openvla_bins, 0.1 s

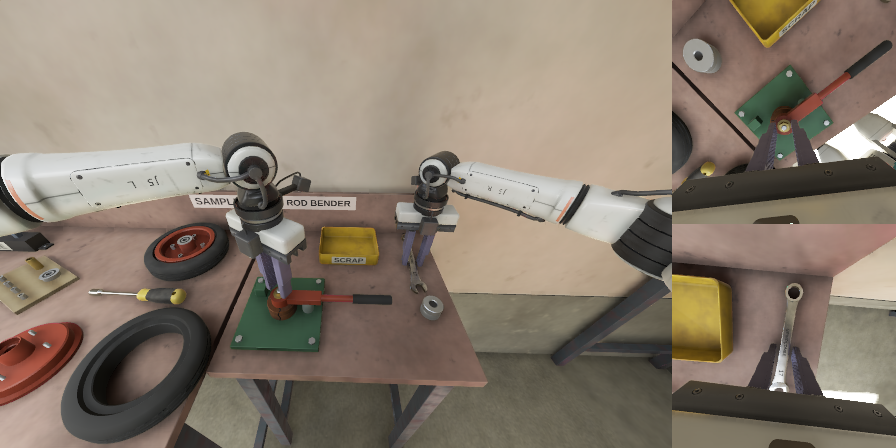R 206 97 604, 0 80 60, 100 6 -7, 29. L -115 124 448, -1 80 60, 85 33 -42, 27. Base. Camera 454, 0 -80 -60

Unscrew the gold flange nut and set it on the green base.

128 128 128 128 128 128 57 128 128 128 128 128 128 54 128 128 128
